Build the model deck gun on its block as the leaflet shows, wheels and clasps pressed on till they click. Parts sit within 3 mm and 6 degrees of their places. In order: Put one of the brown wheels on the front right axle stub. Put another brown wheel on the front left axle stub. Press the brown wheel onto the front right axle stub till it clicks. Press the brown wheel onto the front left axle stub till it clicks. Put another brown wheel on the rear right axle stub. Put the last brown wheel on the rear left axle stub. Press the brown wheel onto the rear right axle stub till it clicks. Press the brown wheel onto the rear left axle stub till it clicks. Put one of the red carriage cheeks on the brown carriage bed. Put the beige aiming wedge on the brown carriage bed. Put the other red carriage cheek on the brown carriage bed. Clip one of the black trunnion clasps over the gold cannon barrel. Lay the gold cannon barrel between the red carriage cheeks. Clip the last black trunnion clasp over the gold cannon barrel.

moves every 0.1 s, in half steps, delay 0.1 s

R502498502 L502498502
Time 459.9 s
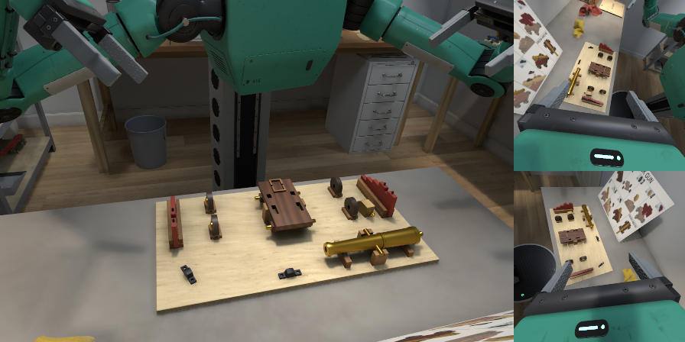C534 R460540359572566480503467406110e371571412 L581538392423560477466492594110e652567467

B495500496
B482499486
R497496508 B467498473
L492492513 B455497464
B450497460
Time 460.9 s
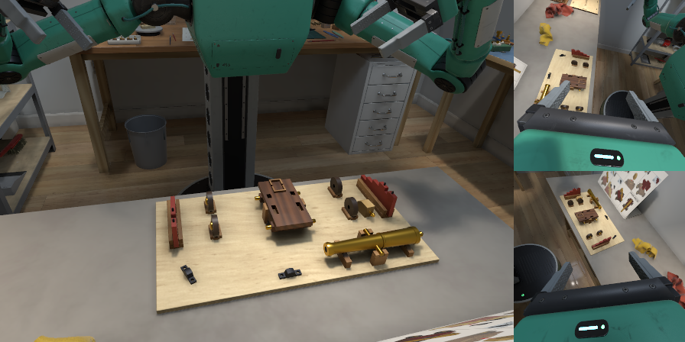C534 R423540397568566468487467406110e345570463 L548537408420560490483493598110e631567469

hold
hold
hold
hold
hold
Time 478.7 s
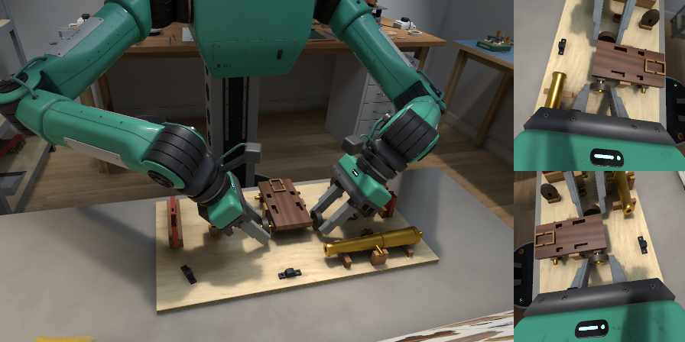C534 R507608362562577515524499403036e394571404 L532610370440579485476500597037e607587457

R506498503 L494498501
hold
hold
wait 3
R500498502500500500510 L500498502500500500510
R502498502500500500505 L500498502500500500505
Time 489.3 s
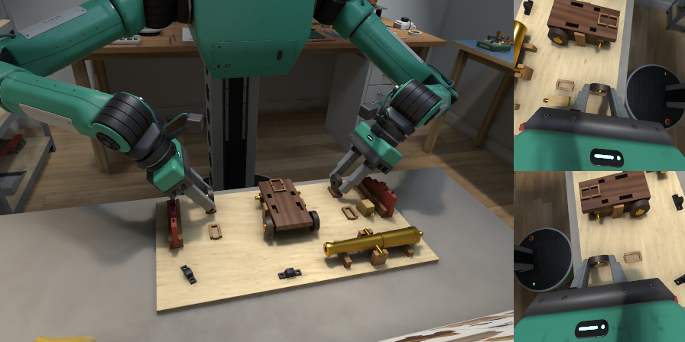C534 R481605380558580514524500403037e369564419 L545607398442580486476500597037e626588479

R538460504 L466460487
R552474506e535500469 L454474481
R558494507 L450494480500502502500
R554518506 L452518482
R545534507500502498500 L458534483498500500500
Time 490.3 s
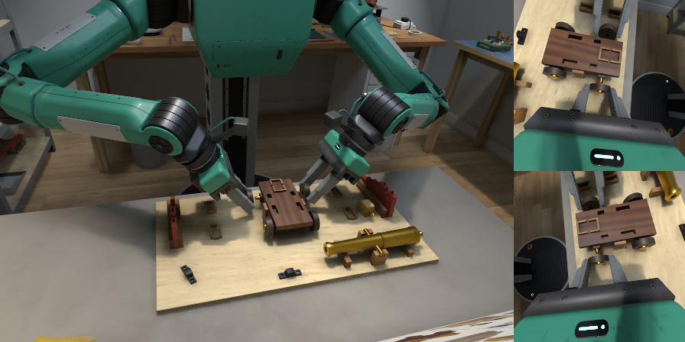C534 R500608382558580514524500403037e382569411 L529610391442580486477500597037e615591468

hold
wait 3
R502498502 L500498502500500502500
R504498503498500502500 L496498501
R508498503 L494498499500500502500
R509498505 L494498499500500502500
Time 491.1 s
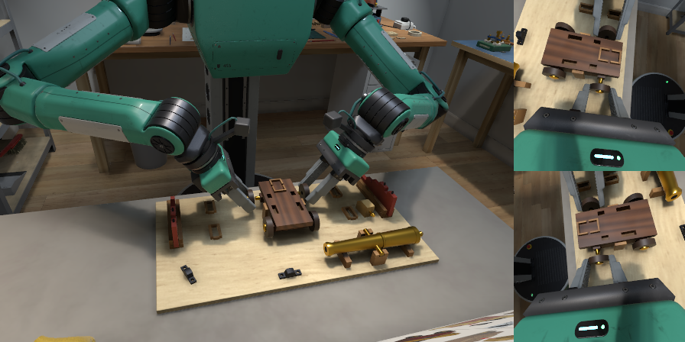C534 R500608382558580514524500403037e383569410 L528610391441580486477500597037e615591468

R510498504 L492498501
R510498504 L490498500
R508498503 L492498501
R506498503 L494498501
R504498503
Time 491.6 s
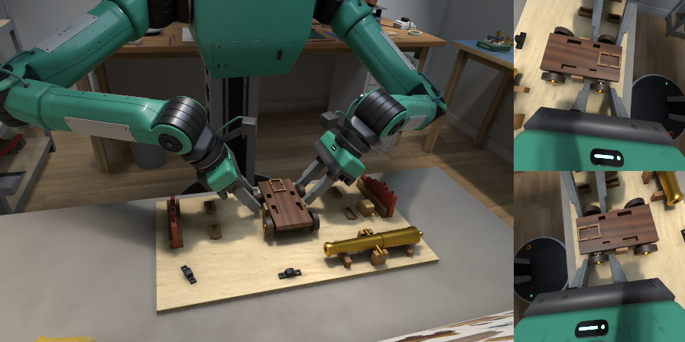C534 R503608383558581514524500403037e384570409 L526610390441579486477500597037e614591467

hold
hold
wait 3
R502498502500500500510 L500498502500500500510
R502498502500500500505 L500498502500500500505
hold
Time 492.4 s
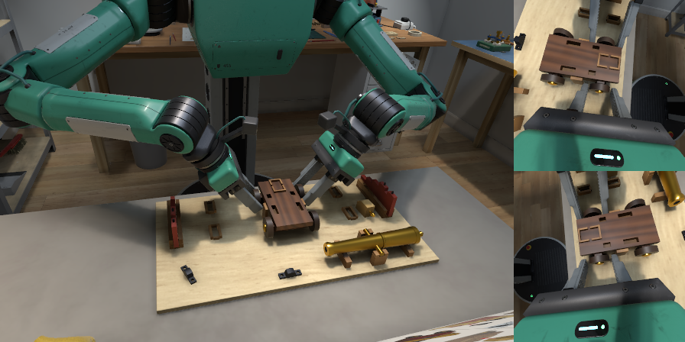C534 R503608383558581514524500403042e384570409 L526610390441579486477500597043e613591467

hold
R494498501 L506498503
R484498498500498500500 L516498504500498498500
R480498497 L519498507
R486498498 L515498506
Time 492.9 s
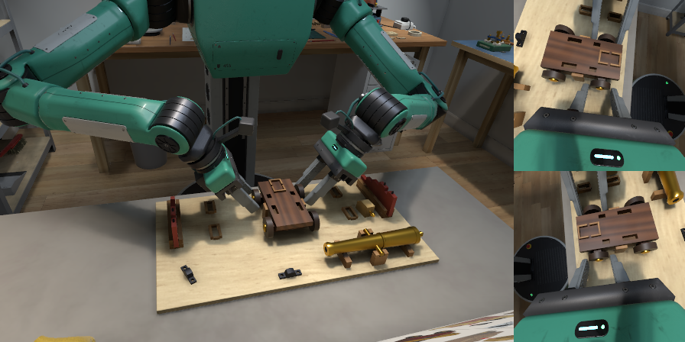C534 R500608382558580514524500403042e383569410 L528610391441580486476500597042e615591468

R494498501 L508500503
hold
hold
R500498502500500500480 L502498502500500498480
hold
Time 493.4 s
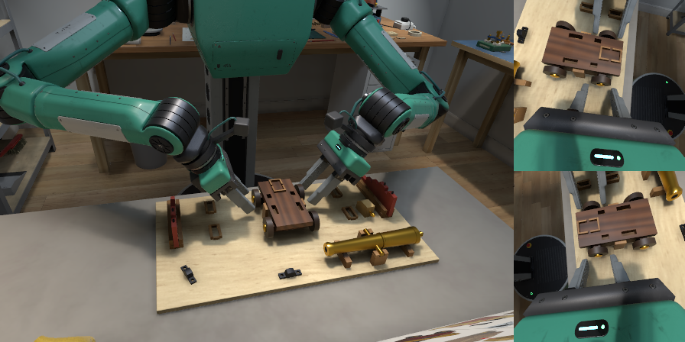C534 R500608382558580514525500403042e382569411 L529610391442580486476500597031e615591469

hold
hold
R502498502 L498498502
R506498503 L492498501
R512498504 L488498498
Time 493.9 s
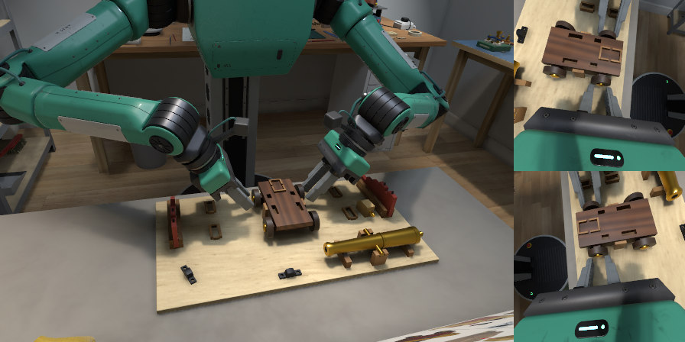C534 R500608382558580514525500403022e382569410 L528610391442580486476500597022e615591468

R516498504 L484498498e485508492
R519498507 L480498497
R525498510 L476498498
R528498513 L472498498
L470498499
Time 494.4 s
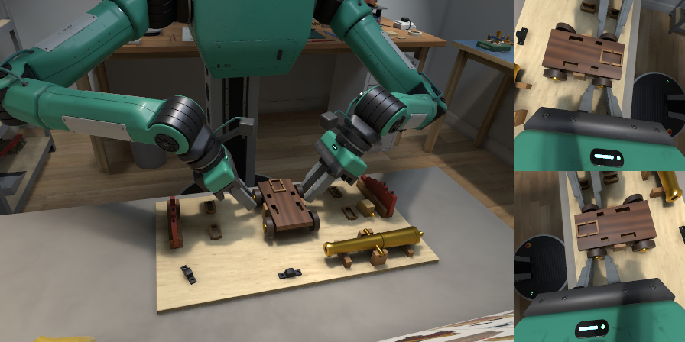C534 R501608382556582514524500403022e384569409 L528610390444582486475499597022e613591467

L472498500
R521498511 L477498503
R511498510 L487500504
R503498507 L495500505
R495500503 L501498506
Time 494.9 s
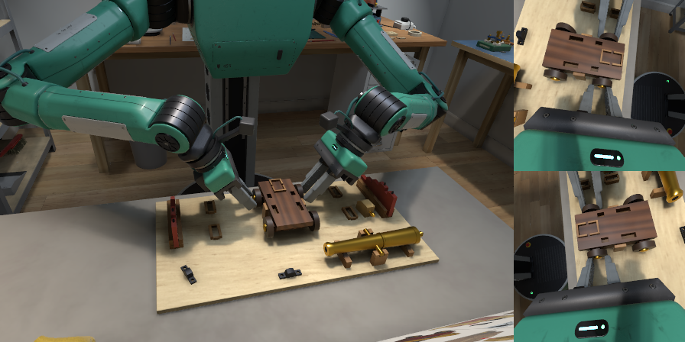C534 R501608382557581514525500403022e383569410 L528610390443581486476499597022e614591467

R496500501 L503498505
R496498499500500500524 L504498503500500502524
R500498502500500500500
R500498502
hold
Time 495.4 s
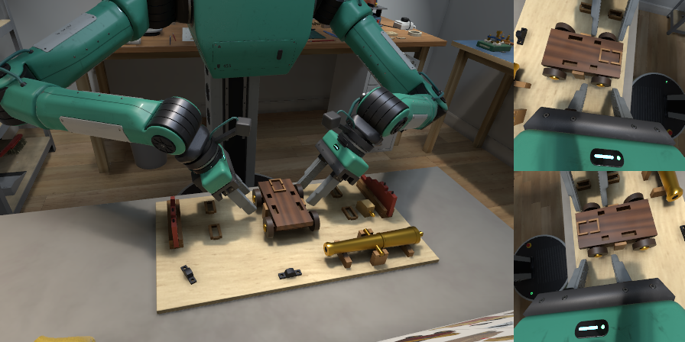C534 R500608382557581514525500403046e382569410 L528610390442580486476499597046e614591468

R502498502
R508498503 L494500501
R513498506 L488500500
R511498506 L488498498
R508498503
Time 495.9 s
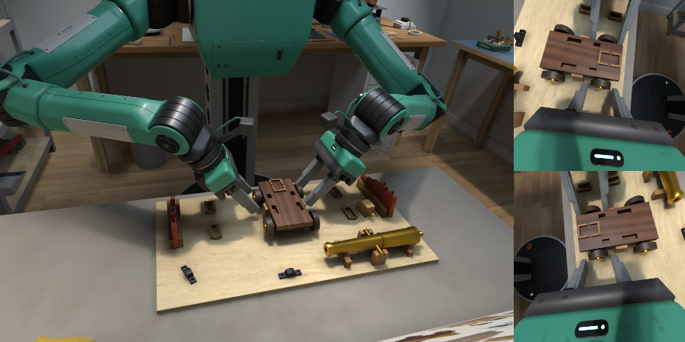C534 R502608383557581515525500403046e384570409 L526610390442580486476499597046e613591467

L498498502
hold
R500498502500500500460 L500498502500500500460
R500498502500500500460 L500498502500500500460
R502498502500500500460 L500498502498500500463
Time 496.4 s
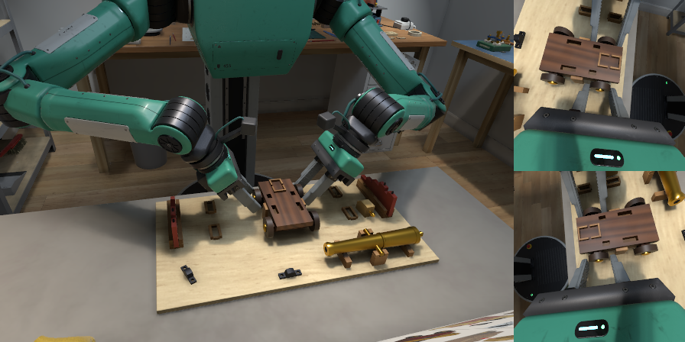C534 R502608383557581515525500403037e384570409 L526610390442580486476499597037e613591467

R502498502500500500490
R502498502500500500490
R498498502500500500490 L502498502
L504498503
R496498501 L506498503
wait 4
R496498499500500500510 L506498503500500500510
R496498499500500500505 L506498503500500500505
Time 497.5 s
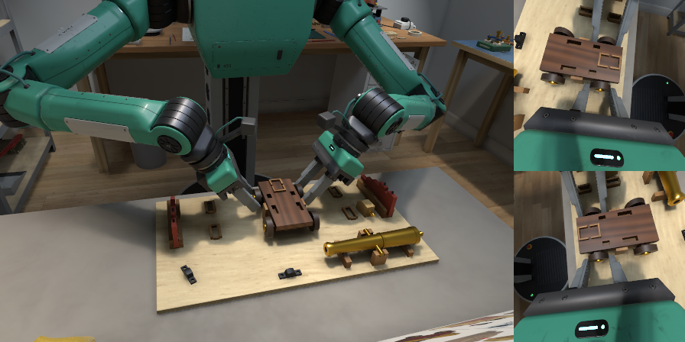C534 R502608383558580515525500403037e384570410 L526610390442580486476500597037e613592467

R498498502
hold
hold
hold
R500496502 L502496502
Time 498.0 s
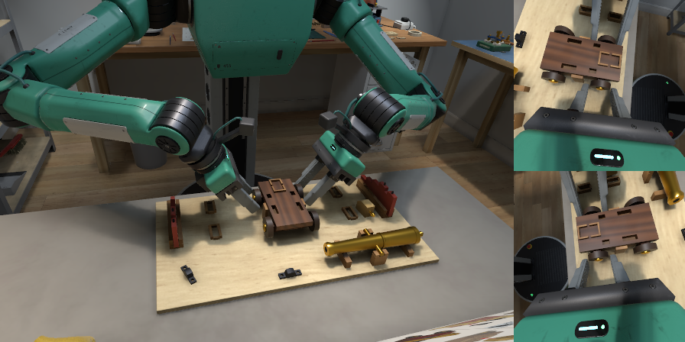C534 R502608383558580515525500403042e384570410 L526610390442580486476500597042e613591467

R496492501 L504492503
R490484498 L510484504
R486478498498502502500 L515478506500502500500
R483476495498506502500 L519474505500506500500
R479476493500512500500 L520472503500512498500
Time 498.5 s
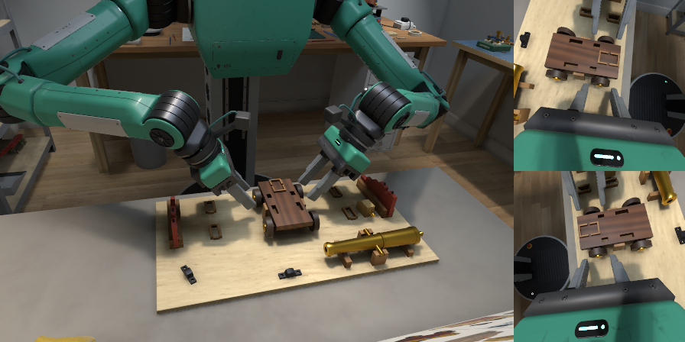C534 R499604382557581513522499403042e381568410 L529606391442580487478500598042e616589467

R477480490502520498500 L520474503498520498500
R479484491500528500500 L520480499498528498500
R479488489500532500484e476484512 L521488497499532496481
R480490487500534500500 L521494497499536496500
R478490486500536500500 L523496497499536496500
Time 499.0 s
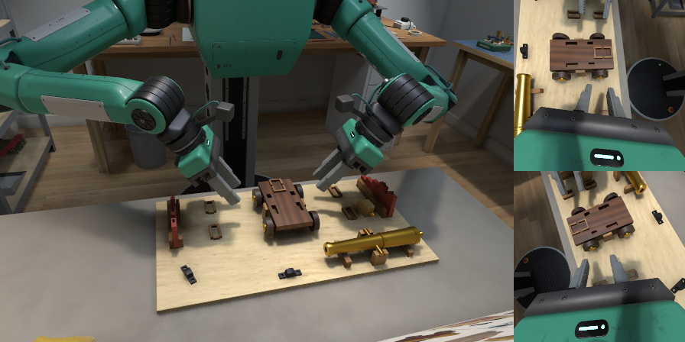C534 R493601378559581498496500400026e374564414 L535602390442582502505502600023e616584463

R479490489500536500500 L523498495497536495500
R480490487498534500500 L523498495497536495500
R478490486498534500500 L523498495499534496500
R478490488500536500500 L525500494499534496500
R478492488500536500500 L525500494497536495500
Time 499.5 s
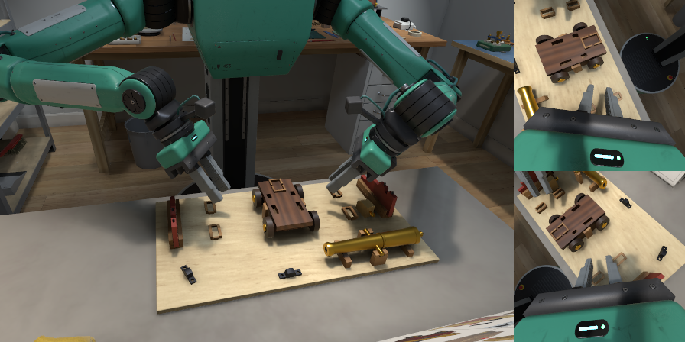C534 R486599374555580478463500407026e369562418 L541602388449584518538503592023e613578456

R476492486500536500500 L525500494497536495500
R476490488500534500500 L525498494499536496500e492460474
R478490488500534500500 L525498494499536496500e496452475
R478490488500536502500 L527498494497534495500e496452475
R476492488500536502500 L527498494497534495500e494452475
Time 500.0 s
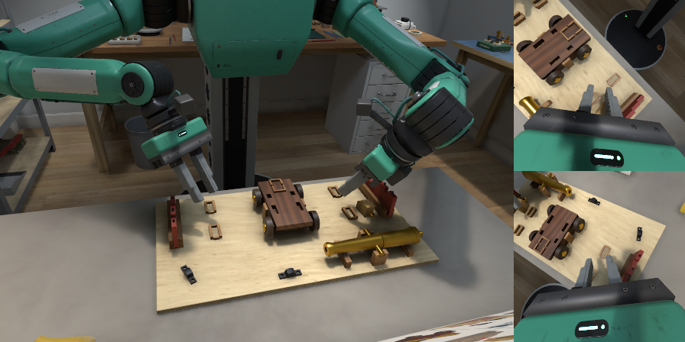C534 R480597370545581461434501425026e367561420 L548602386461586532567503574023e611567450

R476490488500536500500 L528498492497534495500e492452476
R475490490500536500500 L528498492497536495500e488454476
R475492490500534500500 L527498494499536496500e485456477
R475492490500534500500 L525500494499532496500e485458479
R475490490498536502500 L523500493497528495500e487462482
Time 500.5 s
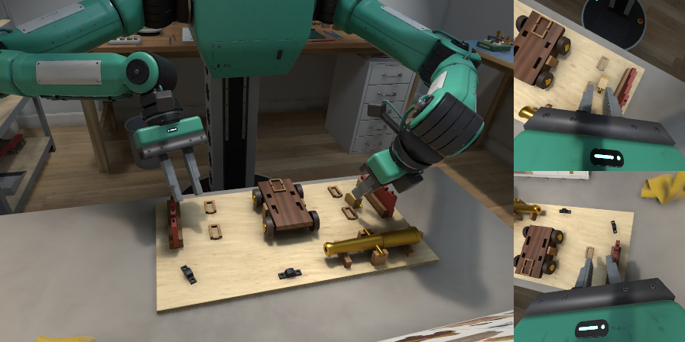C534 R472595366530581449413501451026e367561420 L555603383476588541588501548023e609555444

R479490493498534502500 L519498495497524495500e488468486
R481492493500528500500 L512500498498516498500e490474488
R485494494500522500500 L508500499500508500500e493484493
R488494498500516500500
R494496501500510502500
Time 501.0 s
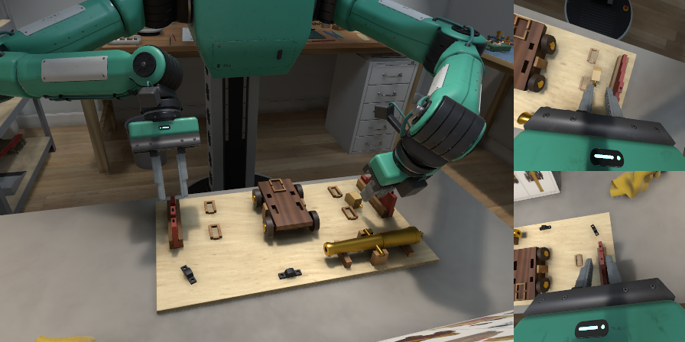C534 R467593364516580443403501474026e369563418 L558603382483589543593501535023e608549442

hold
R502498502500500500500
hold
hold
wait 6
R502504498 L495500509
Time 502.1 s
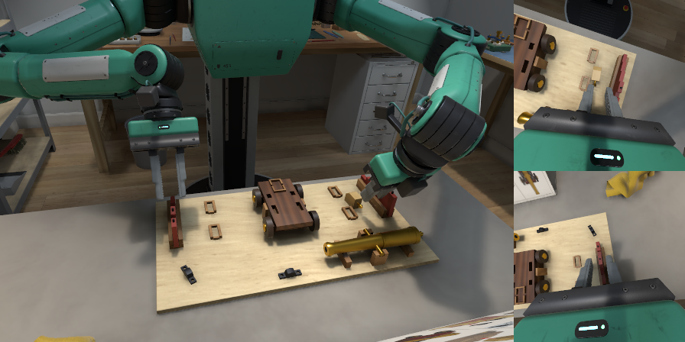C534 R467593364515581443403501476026e369563418 L558603382483589543593501536023e608549442

R503514494 L489500517498502500500
R503528492 L484500522
R503538494498500502500e504510501 L482500526
R503538496 L484500524500502500500
R500532498 L489500519
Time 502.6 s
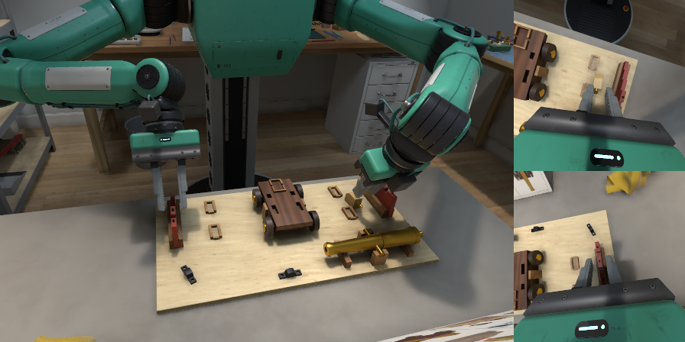C534 R467601362514580442403500476026e370565418 L554603387484589542594501535023e610550444

R500522500 L494500511
R500510502
R502502502
hold
R502498502500500500474
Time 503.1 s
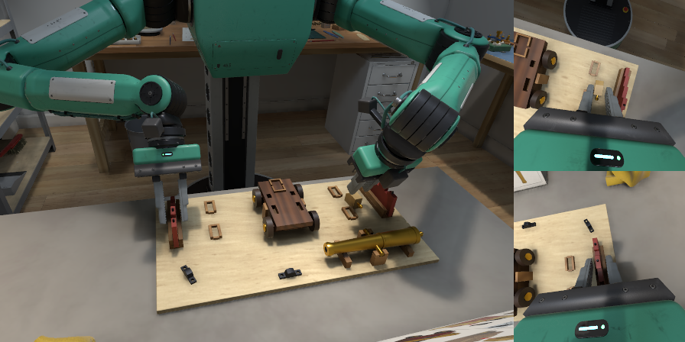C534 R468605362515580442403500476026e370566419 L553604388484589542594501534023e610550444

hold
hold
hold
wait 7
L499504504500500502500
L499510506
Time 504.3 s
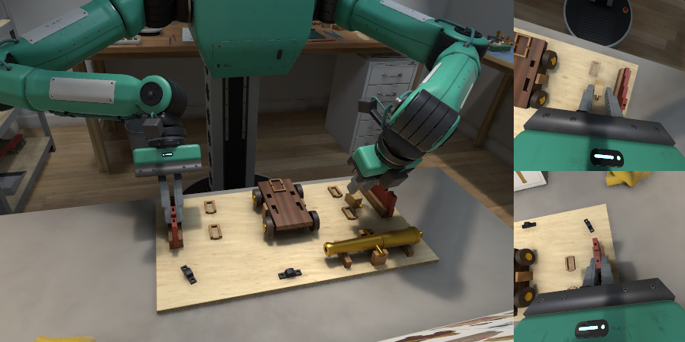C534 R468605362515580442403500476007e370566419 L553604388484589542594501534023e611550444

L498520510
L498526510
L499524508
L499520504
L499514504
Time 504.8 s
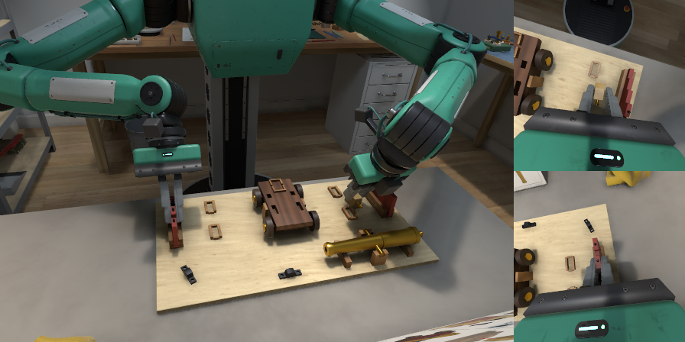C534 R468605362515580442403500476007e370566419 L553610390483589542594501534023e611554445

R500498502 L502508502
hold
hold
L500498502500500500477
hold
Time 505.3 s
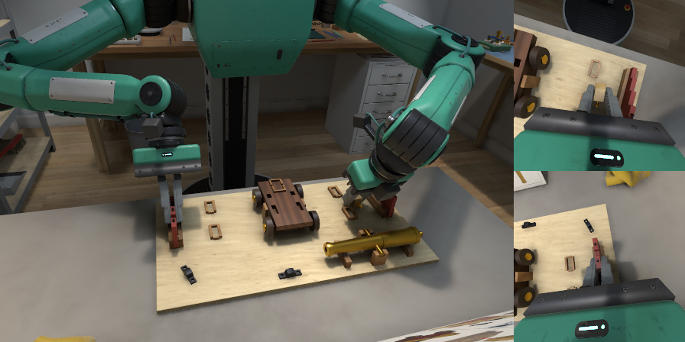C534 R467605362515580442403500476007e370566419 L553612390483589542594501534023e610554445

hold
hold
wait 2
L502492502
L500488502500498500500
L497484504500494500500
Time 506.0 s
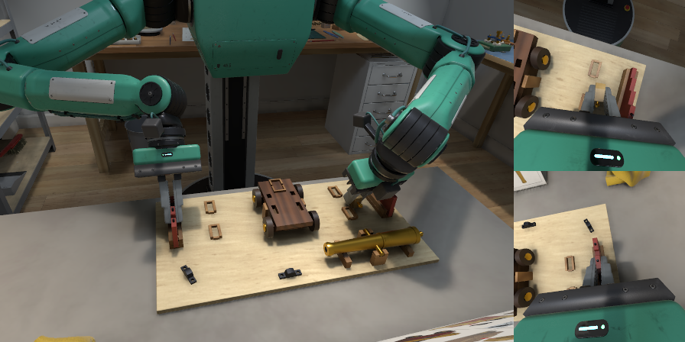C534 R467605362515580442403500476007e370566419 L553611390483589542594501535017e611554445

L497480504502488500500
L496478501502480502500
L492478501502472502500
L490480502502468500500
L488482502502464500500
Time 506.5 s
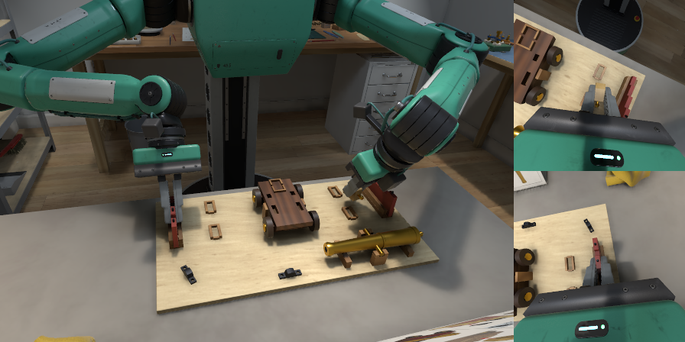C534 R467605362515580442403500476007e370566419 L551605390474588539584501554017e613553447

L486484502502464500500
L486486502502464500500
L484488501502464500500
L482492501502464500500
L482494501500464500500
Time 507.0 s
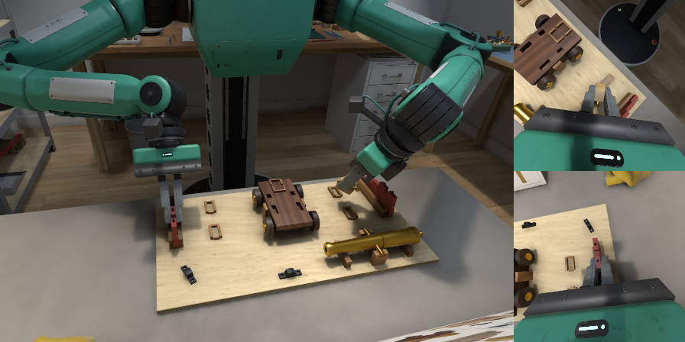C534 R467605362515580442403500476007e370566419 L546602390463588531561498579017e617553450

L480494501500462500500
L480494501502464500500
L482496501502464500500
L482496501502464500500
L480494501502464500500
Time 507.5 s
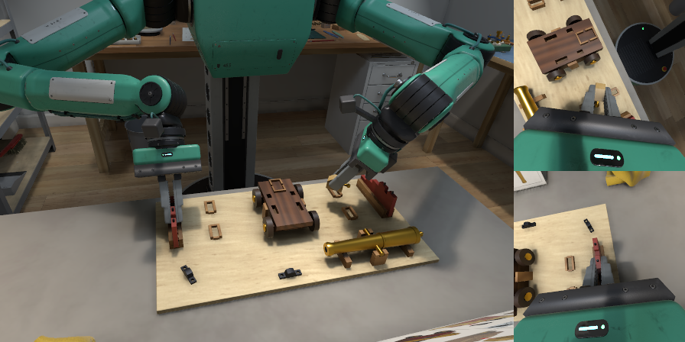C534 R468605362515580442403500476007e370566419 L540601389455587517530496595017e621554454

L480494501502464500500
L482496501502464500500e509496507
L484496500502464500500e507494505
L482494499500464500500e507494505
L482494501500462500500
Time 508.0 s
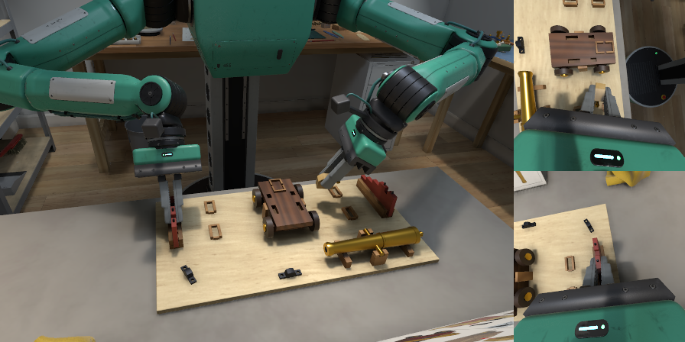C534 R468605362515580442403500476007e370566419 L535600389451587503495494600017e624553456

L482494499502462500500
L484494500502464500500
L484494500500464500500
L484494500500464500500
L484496501502464500500
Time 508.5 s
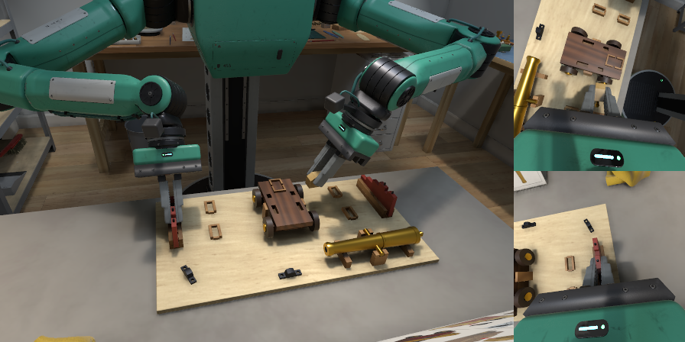C534 R468605362515580442403500476007e370567419 L530599388454588487460493592017e625551457

L484496501502464500500
L484494501502464500500
L484494501502464498500
L484496501502464498500
L486496502502462500500
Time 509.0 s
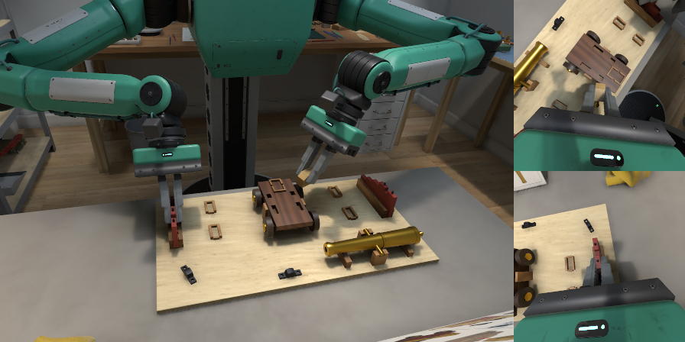C534 R467605362515580442403500476007e370567419 L525598388461588474432491572017e623549454

L486494502502462500500
L486494502502464500500
L486494502500464500500e479490481
L486496502500464498500
L486494502502464498500
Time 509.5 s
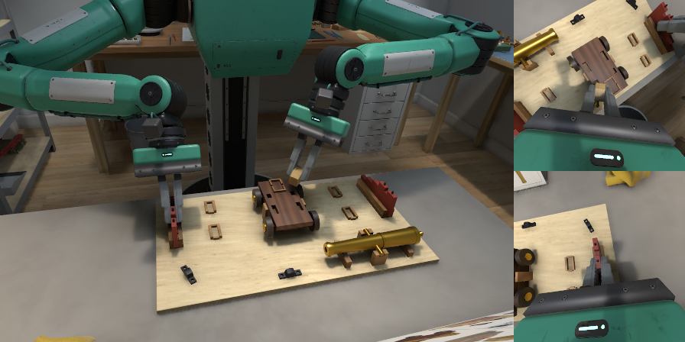C534 R467605362515580442403500476007e370567419 L521598388473589464411490544017e618548450

L486494502502462500500
L485494504502462500500
L485496504502464500500
L487496504502464500500
L487496504502464500500
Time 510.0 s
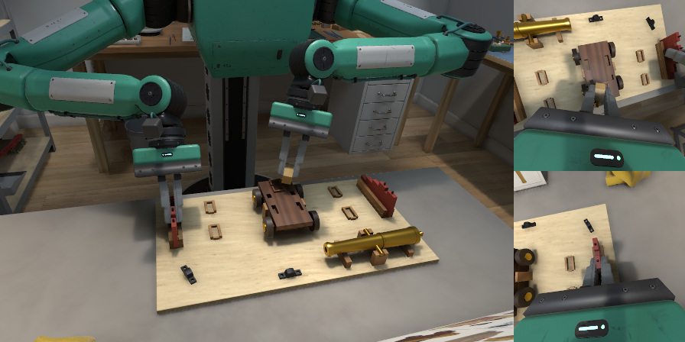C534 R467605362515580442403500476007e370567419 L517597388486590459401489510017e610548444

L485494504502464498500
L487496504500466498500
L489498504500470500500
L491500505500478500500
L495502503500484500500
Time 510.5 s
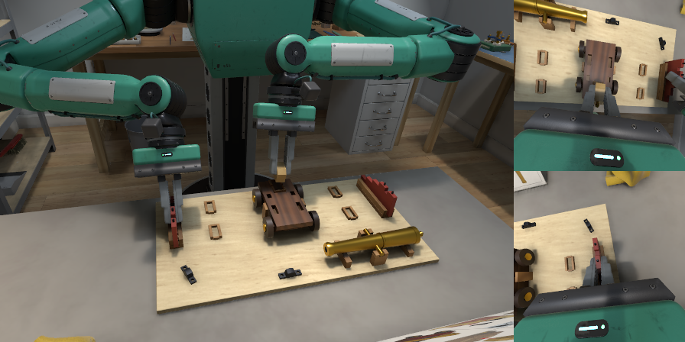C534 R467605362515580442403500476007e370567419 L513596389499591458402490480017e602549439

hold
L502500502500498500500
Le498490498
hold
L500496502
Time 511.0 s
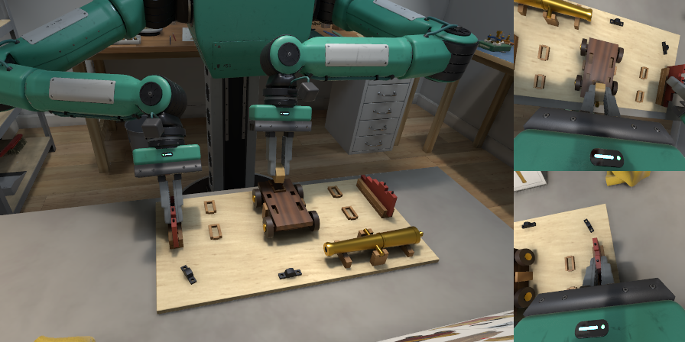C534 R467605362515580442403500476007e370567419 L513597389501591458403490477017e601548438

hold
L502500502
L502502502500498500500
hold
hold
hold
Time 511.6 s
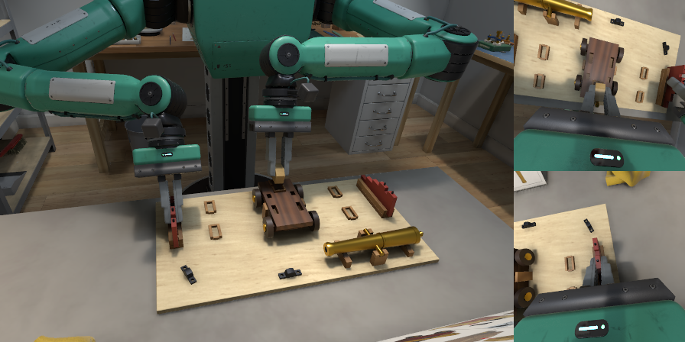C534 R467605362515580442403500476007e370567419 L513597389501591459403490476017e601548438

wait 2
L499502504
L501506504
L502510502
L502512502502502500500
L502510502
L502508502500500500500
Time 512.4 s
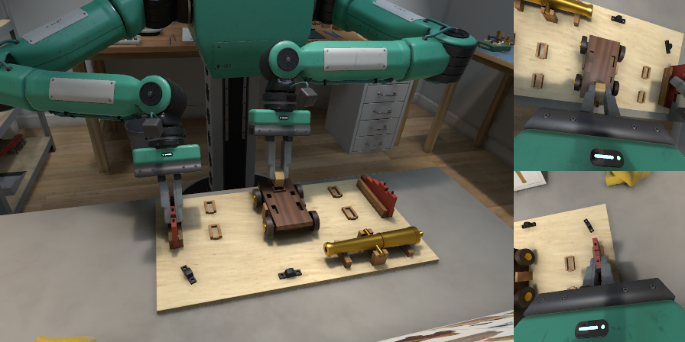C534 R467605362515580442403500476007e370567419 L513600389501591459403491476017e601550438

L504504501
hold
L504502499
L506502499
L506502499498500498500
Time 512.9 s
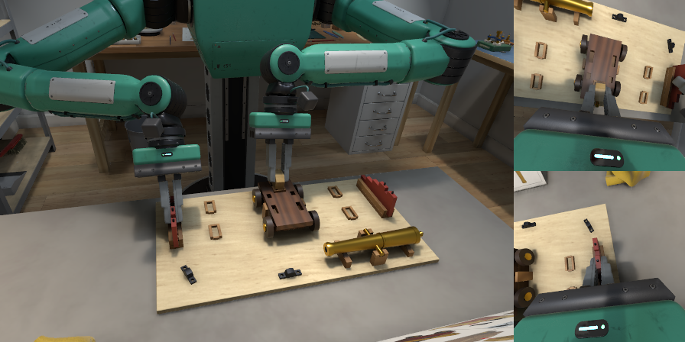C534 R467605362515580442403500476007e370567419 L513601389501591459403490476017e601550439

L504502501499500496500
L502502502498500490500
L499502504496500487500
L497502504498498490500
L497502504499500494500
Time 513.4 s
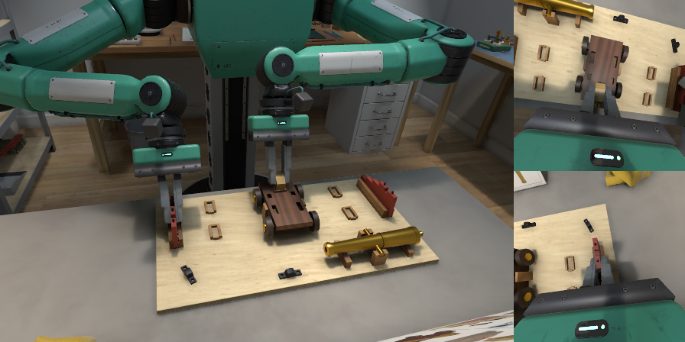C534 R467605362515580442403500476007e370567419 L514602388508590457403497477017e598549437

hold
L499502504500500500500
hold
hold
hold
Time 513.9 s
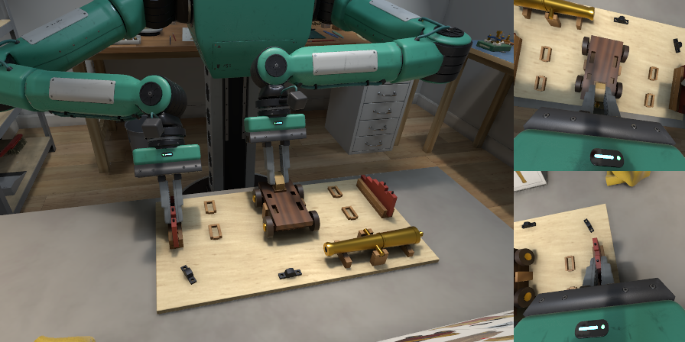C534 R467605362515580442403500476007e370567419 L514602389510589457403500476017e597548436

L500502502502500500510
hold
hold
hold
R502494502 L500494502
R502490502 L499490504
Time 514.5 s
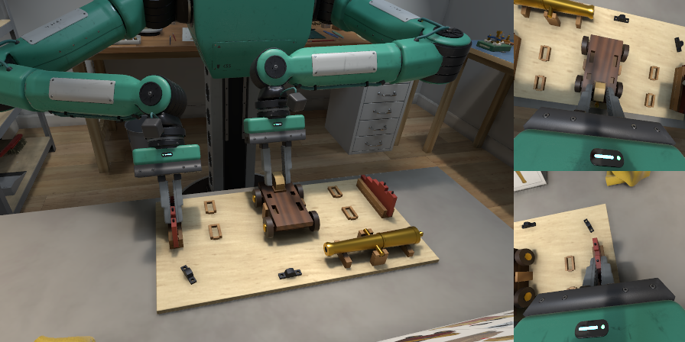C534 R467605362515580442403500476007e370567419 L513603389510590457403500476027e597548436

R502480502 L501482504
R502470502 L503472505
R504458503 L507460505498500500500
R510446504500500498500 L514448504496500499500
R521440505 L528442504496500499500
